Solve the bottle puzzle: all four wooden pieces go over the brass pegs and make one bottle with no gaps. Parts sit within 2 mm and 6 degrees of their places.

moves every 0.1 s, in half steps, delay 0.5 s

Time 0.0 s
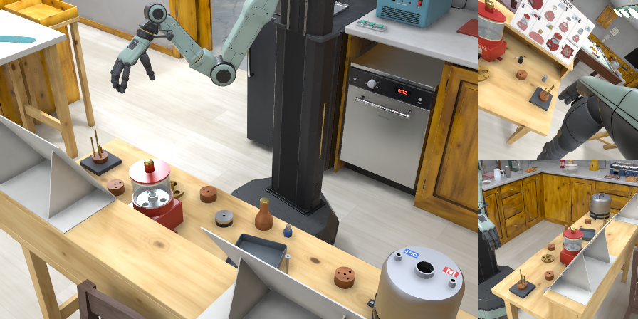C535 R406740722500600500427500431115t519487648i527625649m505626650r484626645e484744755

hold
B503500504
B510500513
B519500525
B528501537
R498504492 B536502547
B541502553
B544502556
B545502558
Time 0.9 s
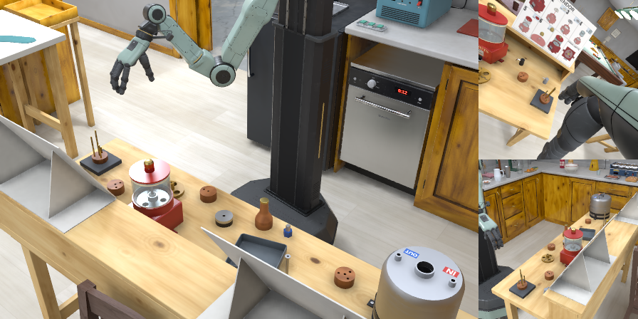C535 R405740715500600500430500429115t519487648i527625649m505626650r484626645e482744750

B545502558
B541502553
B535502546
B527501535
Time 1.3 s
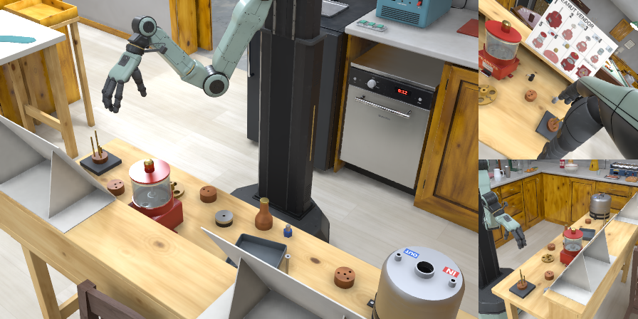C535 R405740680500600500442500419115t519487648i527625649m505626650r484626645e475744727

B519501523
R501496506 B509500511
R499498506
R499498506
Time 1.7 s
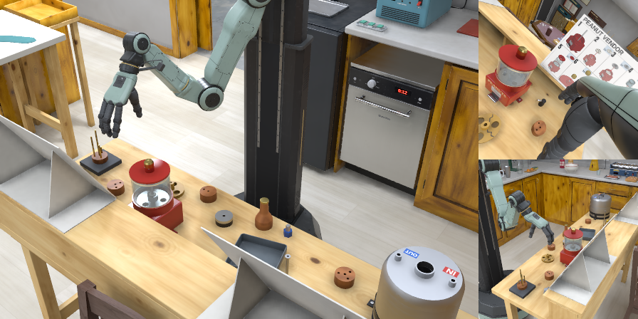C535 R410741644500600501456501410115t519487648i527625649m505626650r484626645e472744703

hold
hold
hold
hold
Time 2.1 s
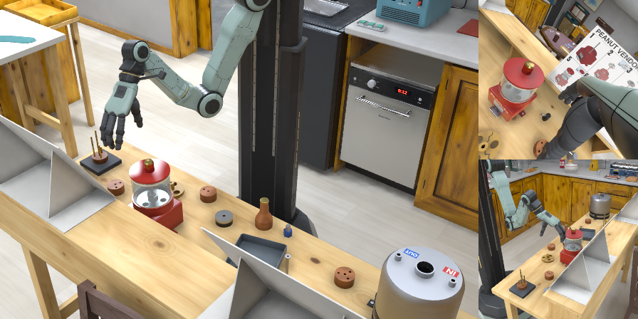C535 R412740635500600500460500408115t519487648i527625649m505626650r484626645e471744696

hold
hold
hold
Ri501500500m501500500r500485501
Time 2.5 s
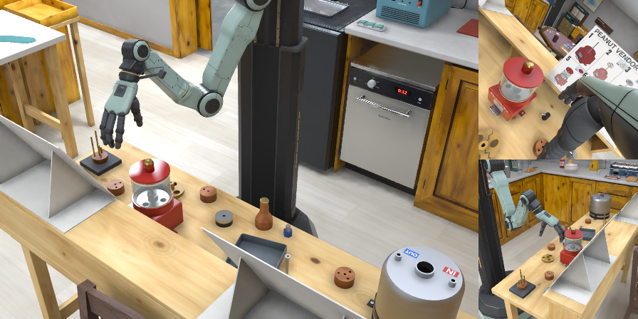C535 R412740636500600500460500408115t519487648i527625649m505626650r484626645e471744696

Ri502500500m502500500r500454492
Ri503500500m502500500r502429461
Rm502500500r503443442
Rr503474451
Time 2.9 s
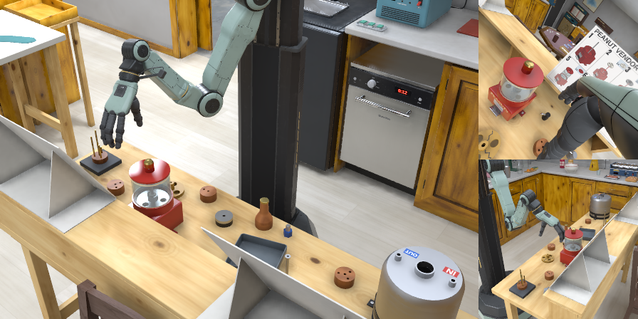C535 R412740636500600500460500408115t519487648i527625649m505626650r484626645e471744696

hold
Rr500499492
Rt500501500i500498501m500499500r500501495
R506494499t500504501i500493501m500496500
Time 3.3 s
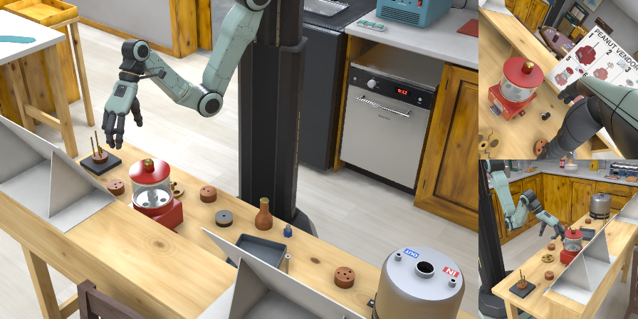C535 R412740636500600500460500408115t519487647i530625649m507626650r486552607e471744696

R511486495t500507501i500490501m500492500
R535484486500498500500t500509501i500490500m500490500
R562488475500496498500t500510500i500491499m500490500
R587494466500496496500t500510500i500490500m500490500
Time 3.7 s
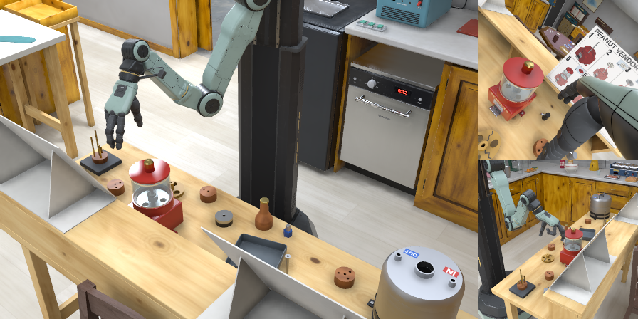C535 R412740636500600500460500408115t520487648i530625649m508626650r487547582e471744696

R602498459498496496500t500510500i500491500m500490500
R608500454498494496500t500505500i500495500m500495500
R609500452500494496500t500504500i500497500m500495500
R607500452499494494500t500504500m500496500
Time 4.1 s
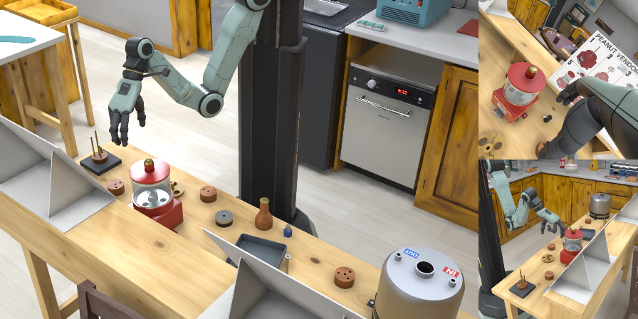C535 R420738633501600500461500408095t520498649i530611650m508614650r487548580e473745695

R605502450497494494500t500504500i500498500m500498500r500500499
R605500448498494496500t500499500i501500500
R605500446498494496500t499500500m500499500
R603500445497494494500t500501500
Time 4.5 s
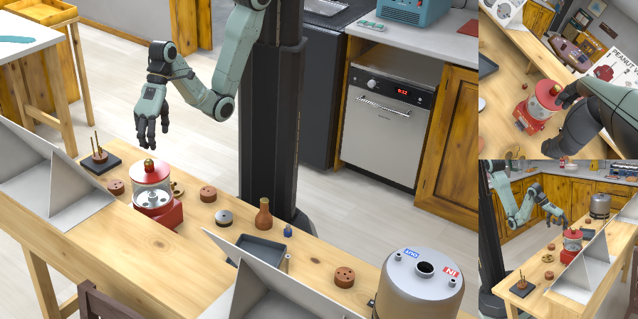C535 R443737623502600499464500407078t520507649i530602650m508605650r487548580e484748692

R601500445499494494500
R600500443499494494500
R602500441497494494500
R602498439
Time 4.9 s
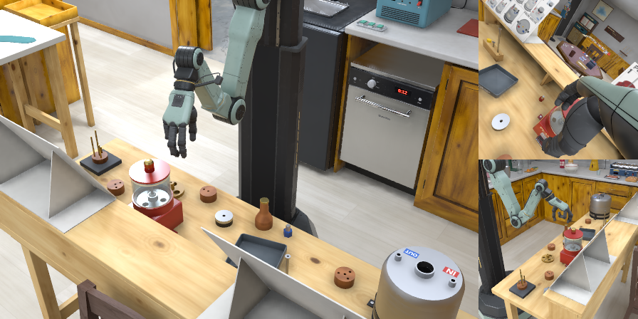C535 R467737612505600498468500405074t520509649i531601650m508603650r487548579e494749688

R600498439498496496500
R598500437497494494500
R596500435497494494500
R596506435498494496500
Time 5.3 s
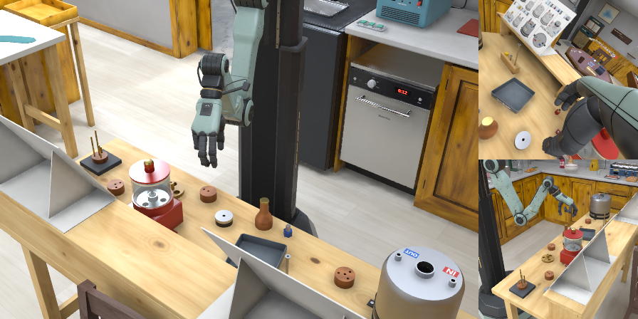C535 R490738599509600498472501404072t520510649i531602650m508602650r487548579e502748682

R595514433496494496500
R593534430495494494500
R593558430497494494500
R591578428498496496500
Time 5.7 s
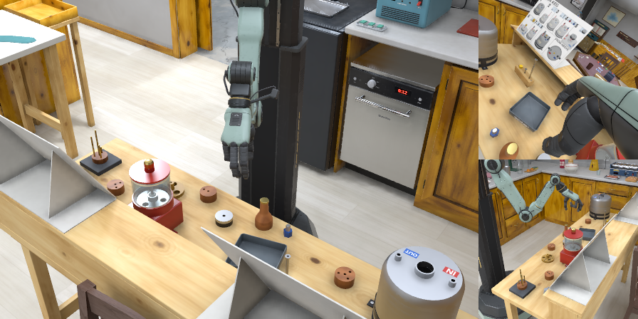C535 R512737586512599498476501403072t520510649i531602650m508602650r487548579e510745674

R589588426498496496500
R585588428495496494500
R577582433495496494500
R570576438496496496500
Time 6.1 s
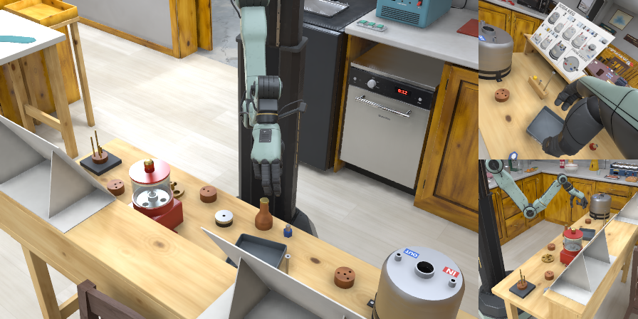C535 R533745571514599498480501402072t520510649i531602650m508602650r487548579e518742669

R562566443496496496500
R556560446496496496500
R549558448496498496500
R543552455496498496500
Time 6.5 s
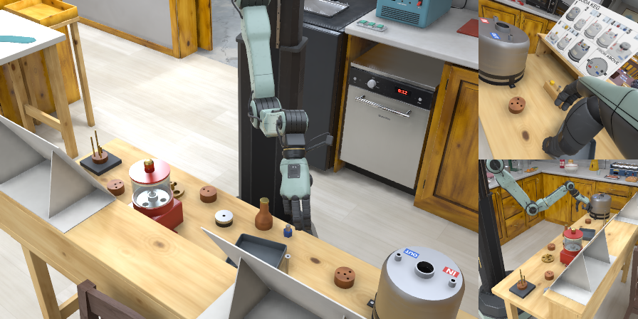C535 R550762557516599499483501401072t520510649i531602650m508602650r487548579e523739666

R538546460
R532538464498500496500
R523526473
R510514485498500498500
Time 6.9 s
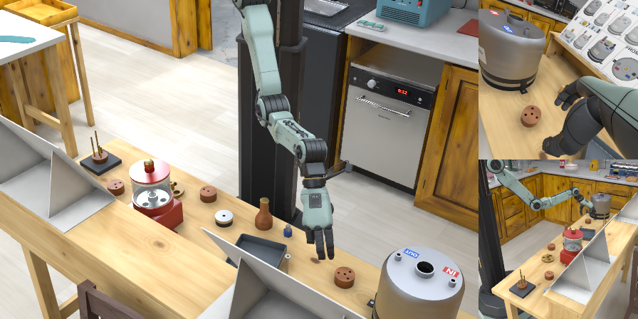C535 R566778543519598499487501401072t520510649i531602650m508602650r487548579e531731657

hold
R496500498
hold
hold
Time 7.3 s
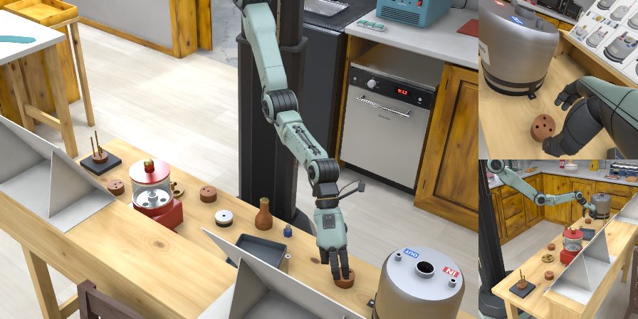C535 R574786536520598498488501401072t520510649i531602650m508602650r487548579e535723649

hold
hold
R498500498
hold
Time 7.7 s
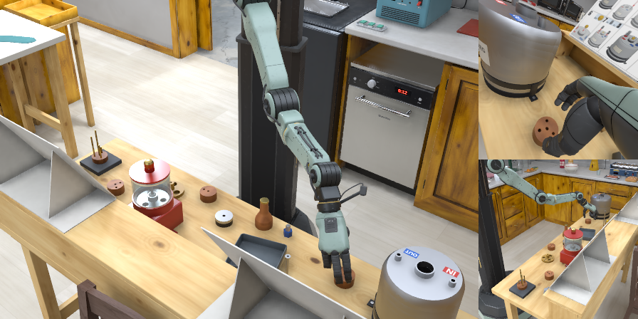C535 R574787535521598498488500401072t520510649i531602650m508602650r487548579e535722648

hold
hold
R501504506
R501510512
R505524510
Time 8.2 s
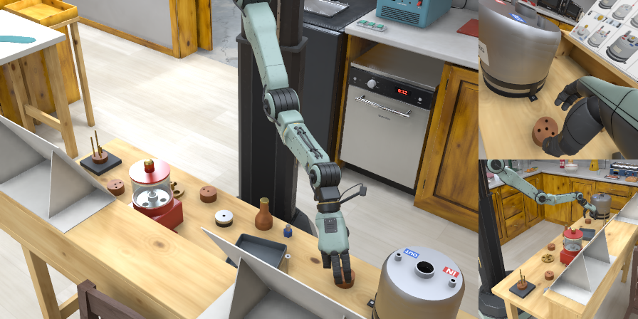C535 R574787535521598497488500401072t520510649i531602650m508602650r487548579e535722648

R507536505
R508542503
R508538499t500501500i500499500m500498500
R506526499t500505500i500495500m500495500
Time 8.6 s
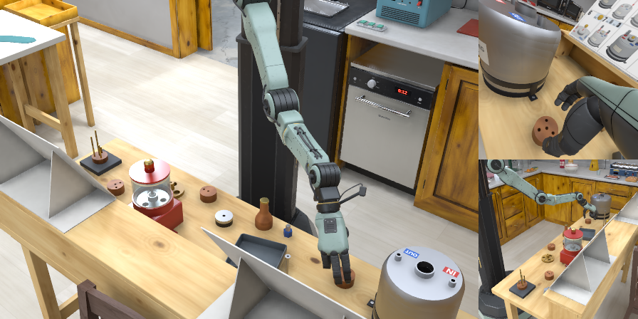C535 R574788536521598498488500401072t520510649i531602650m508602650r487548579e535722649

R502514502t500508500i500492500m500492500
Rt500510500i500490500m500490500
R500500500t500511500i500490500m500494500
Rt500503500i500495500m500495500
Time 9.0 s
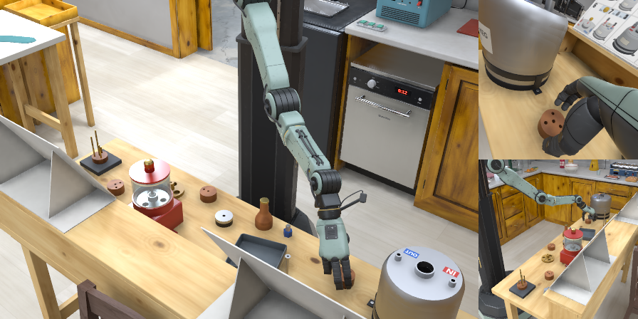C535 R576796537521598498488500401072t520511649i531602650m508601650r487548579e536721648

Ri499498499m500498499
Rt501510498i499495499m500495498r500500498
Rt501519497i499492499m500492498r500500496
R500500500t501520497i499491499m500491498
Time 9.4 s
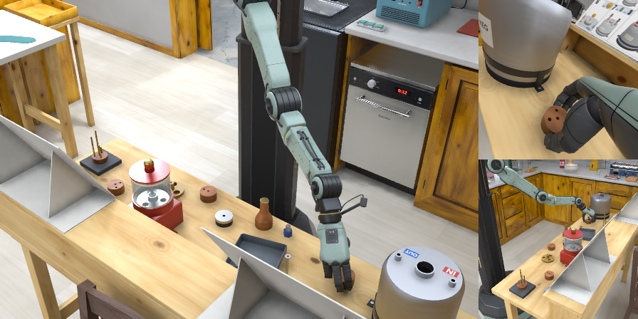C535 R576798537521598498488500401054t520519649i531592650m508592650r487548579e537720647

Rt501521496i499488498m500489498r500500496
Rr500500497
R500494500r500500497
R500486500r500501497
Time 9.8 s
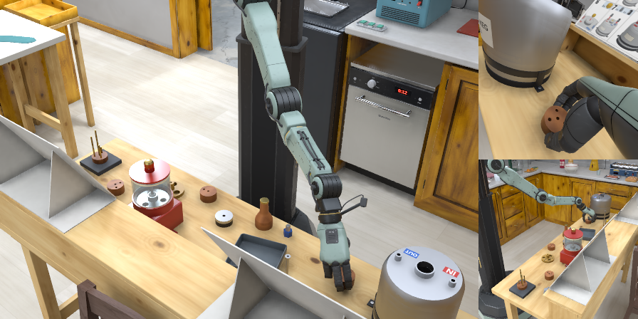C535 R576798537521598498488500401051t520520649i531591650m508591649r487548577e537720647

R498464500
R494444505r500501497
R483436514500504500500
R472438521500506500500r500501498
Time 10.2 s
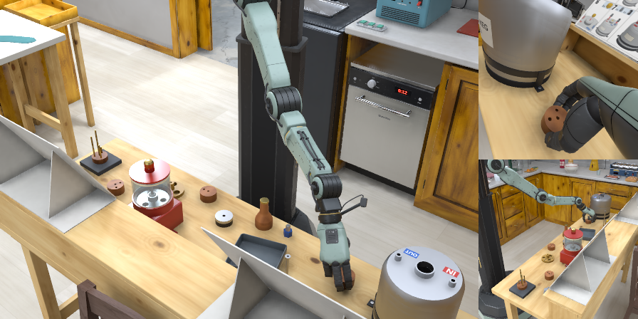C535 R576798537521598497488500401050t520521649i531590650m508590650r487548573e537721647

R465440526500506500500
R453440531502510500500r500502499
R444440540502512500500
R438440545502512502500
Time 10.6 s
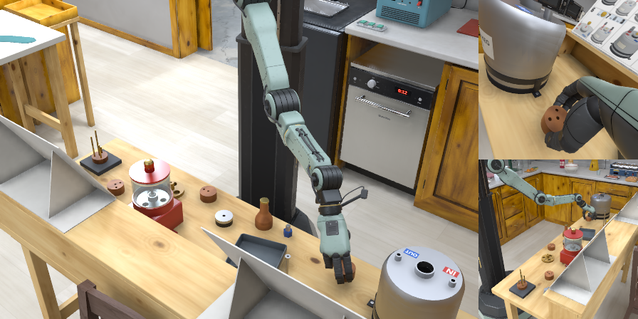C535 R575787538521598497487499401050t520521649i531590650m508590650r487550569e535725652

R431436550502514502500
R423428555502516500500
R416420561502518500500
R409414566502520502500
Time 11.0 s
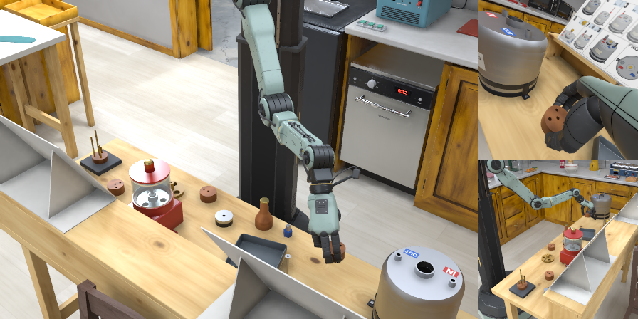C535 R567776544521598495481499402050t520521649i531590650m508590650r487551568e532731657

R405414569504522502500
R403420569504522500500
R401436569504520500500
R401460571504520502500
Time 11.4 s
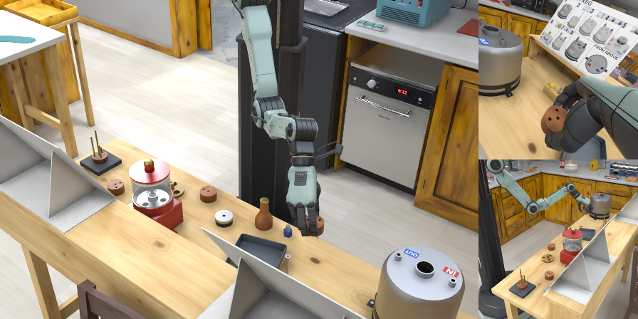C535 R549758557520598492468499405050t520521649i531590650m508590650r487552568e524740667

R403480571502520502500
R403494571502522502500
R403498571502522502500
R403500569502522502500
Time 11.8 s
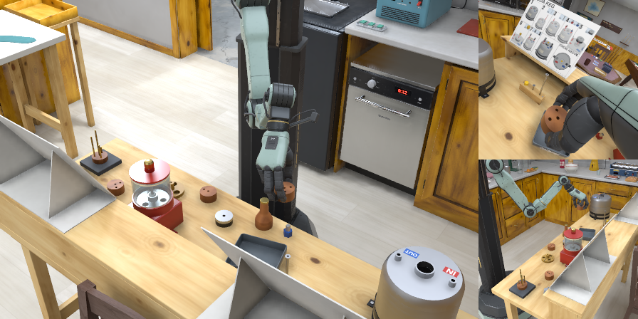C535 R528741572519598489453499412050t520521649i531590650m508590650r487552568e518743671

R401502569502522500500
R403502571504520500500
R403500571502520502500
R403500569502522502500
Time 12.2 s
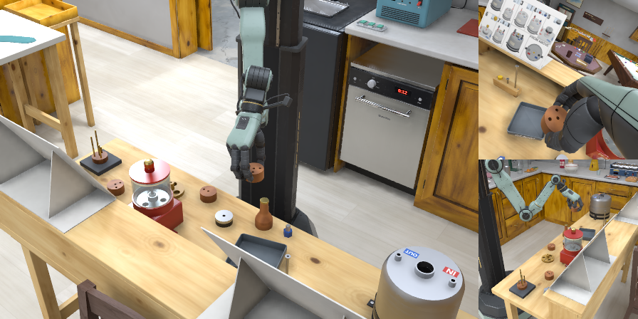C535 R507738587517598486440499420050t520521649i531590650m508590650r487552568e512747679

R403502569502522502500
R403502571502522502500
R401500571502522502500
R401500571502522502500
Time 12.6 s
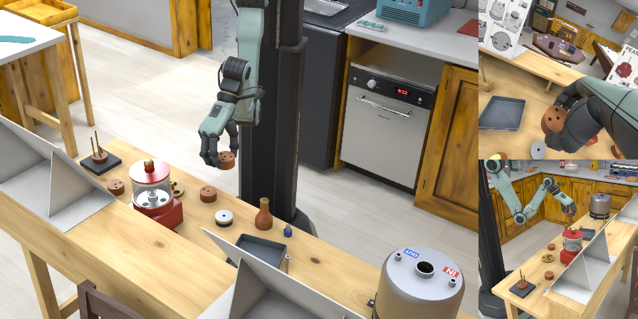C535 R485738602515598484428500431050t520521649i531590650m508590650r487552568e505750688

R401500571502522502500
R403500571500522502500
R403500571500522502500
R403500571502522502500
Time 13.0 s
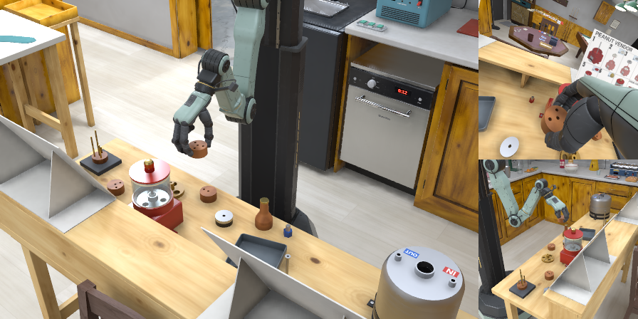C535 R464738617512598482418500443050t520521649i531590650m508590650r487552568e500752695

R401500569502524502500
R401502569502524502500
R401500571502522502500
R403500571500522502500
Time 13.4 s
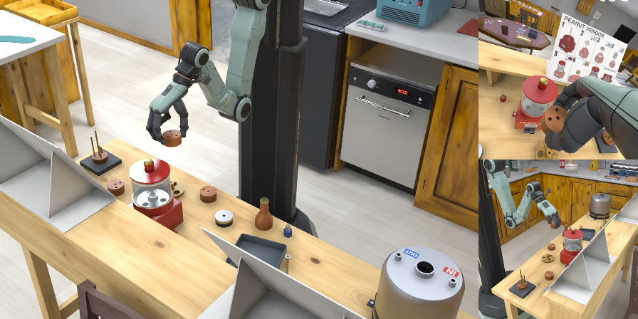C535 R443738633509598480410500457050t520521649i531590650m508590650r487552568e495753700

R403500571500522502500
R403500571502522502500
R403506571502522502500
R401518571500522502500
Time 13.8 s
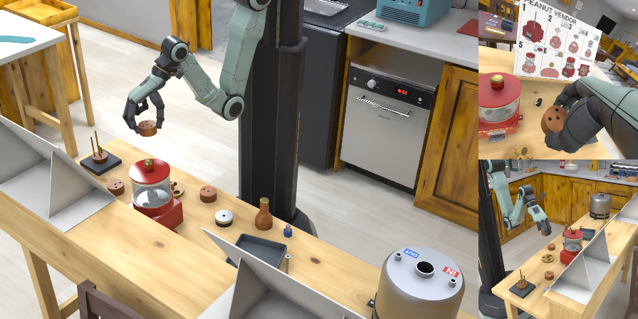C535 R421738648506598480404500472050t520521649i531590650m508590650r487552568e488751703

R401536571500522502500
R403558571502522502500
R410570564502522502500
R422570557500520502500
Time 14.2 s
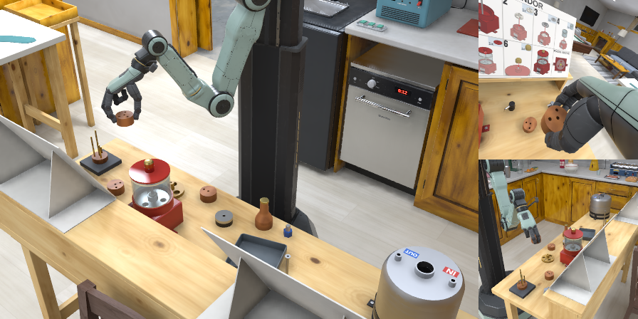C535 R400739663503598479401501487050t520521649i531590650m508590650r487552568e479749706

R442554542500514504500
R467532526500508504500
R485516512
R494506505
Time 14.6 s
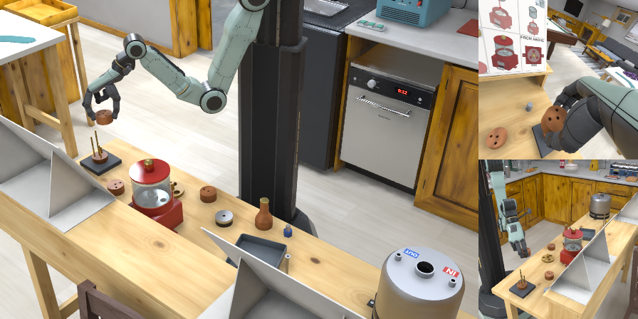C535 R382748676501598479400501501050t520521649i531590650m508590650r487552568e475748710

hold
hold
R500500500500502500500
hold
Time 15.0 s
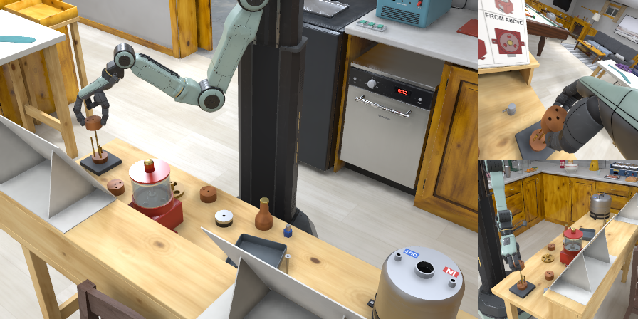C535 R371758684499598479400501509050t520521649i531590650m508590650r487552568e474748713

Rt503521496m500489497
hold
hold
hold
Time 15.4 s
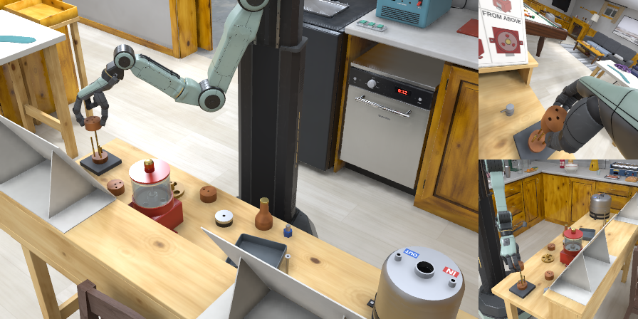C535 R371759684498598479401500510050t520521649i531590650m508590650r487552568e474748713

hold
R504500498
R508500495500498500500t500521496
R509502493
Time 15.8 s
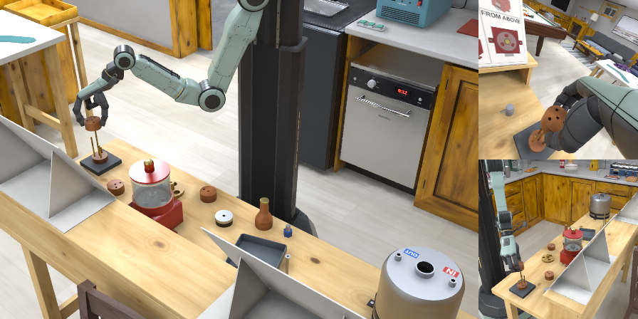C535 R371759684498598479401500511050t521521649i531590650m508590650r487552568e474748713

R508502495500498500500
R504506498
R500510498
R500514500
R500514500
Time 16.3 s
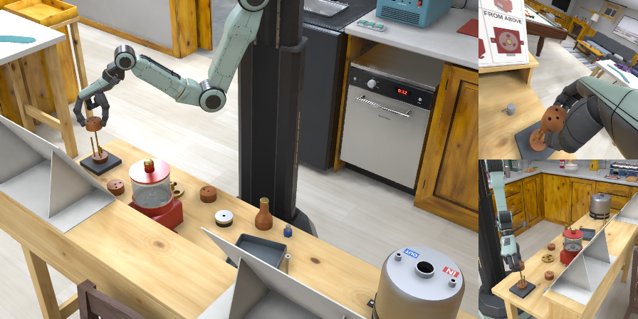C535 R372759683498598479400500510050t520521649i531590650m508590650r487552568e475749713

R500518500
R500524500
R500534500
R500540500
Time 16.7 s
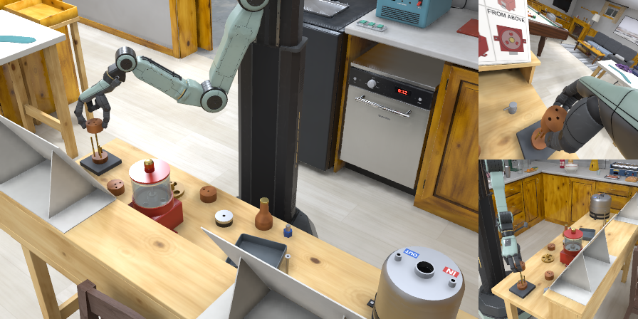C535 R372761683498598479400500509050t520521649i531590650m508590650r487552568e476749713

R502544500
R502544500
R500544500
R500544500
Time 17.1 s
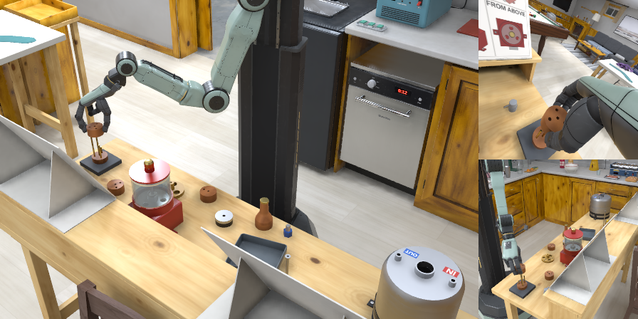C535 R372766683498598479400500509050t520521649i531590650m508590650r487552568e479750713

R502544500
R502542500
R500536502
R500528502
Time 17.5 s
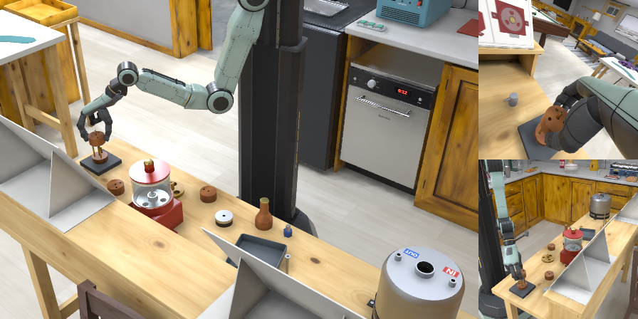C535 R372776683498598479400500509050t520521649i531590650m508590650r487552568e482751714

R502520500
R502512500
hold
hold
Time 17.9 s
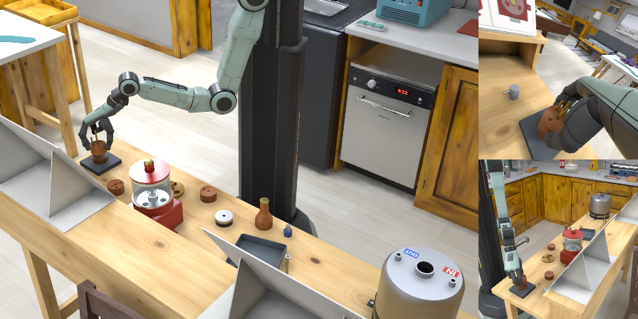C535 R372784683498598479400500509050t520521649i531590650m508590650r487552568e484752715

R500500500t500516498i499491499m500492498
Rt500505500i500497500m500497500
R500498500t500499500i500501500m500501500
hold
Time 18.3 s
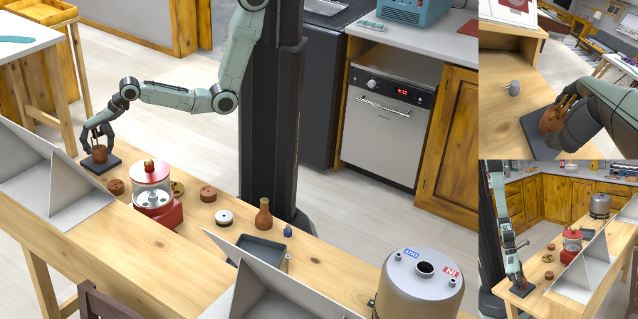C535 R372788683498598479400500509050t520521649i531590650m508590650r487552568e486752715

Ri500501500m500501500
Rt500500499i500501500m500501500
Rt500498500i500503500m500503500
Rt500493500i499507500m500508500r500499503
Rt499491500i499509500m500509500r500499506
Rt499494500r500499506
Rr500499506
R500498500r500498505
R500494500t500501500r500498505
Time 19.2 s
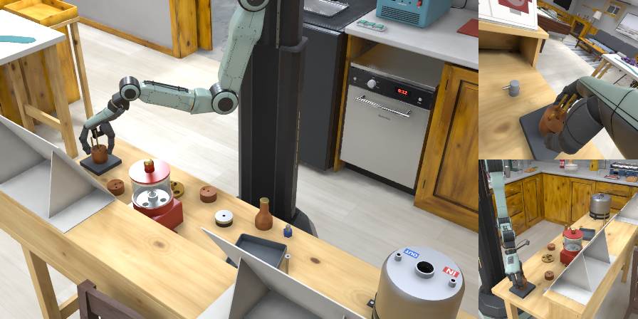C535 R372788683498598479400500509057t520517648i532594650m508594650r487552568e486752715

R500482500
R500460500
R500438500
R500420500
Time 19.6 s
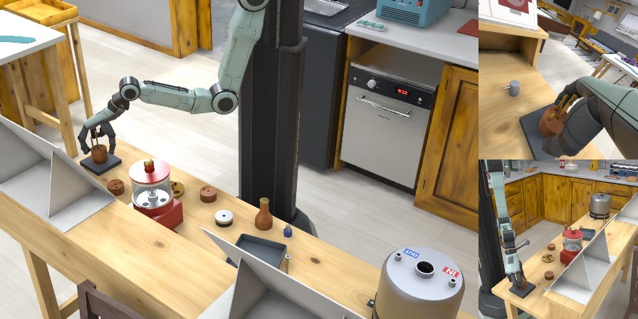C535 R372788683498598479400500509073t519510649i531602650m508601650r487550575e486752715

R500414500
R500416500
R502430498502498498500
R505452491502494498500
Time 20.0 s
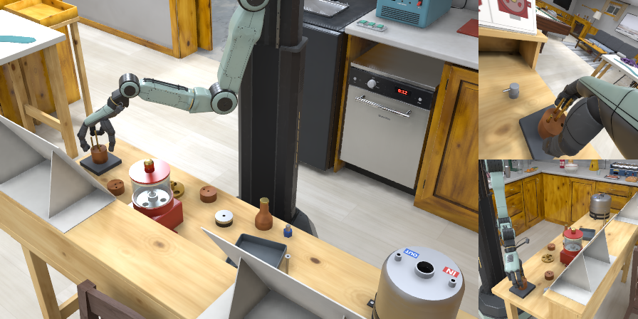C535 R372782683498598479400500509072t519511649i531602650m508602650r487548580e484752714

R512476477504484500500
R521496451506468501500
R535516430510456501500
R543542413512444501500
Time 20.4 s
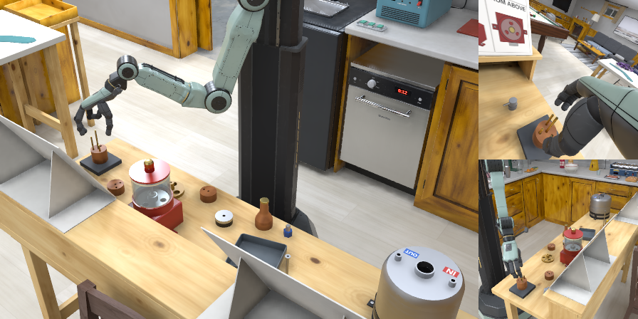C535 R372764683498598479400499509072t519511649i531602650m508602650r487548580e477750713

R548566402512438503500
R549580400513436505500
R550586404511438507500
R543578415509446507500
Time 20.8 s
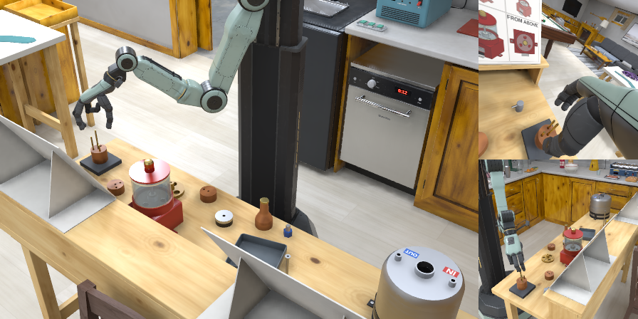C535 R376760675501599483400499492072t519511649i531602650m508602650r487548580e477749711

R535564432505456506500
R522540457502474504500
R512520481500488502500
hold
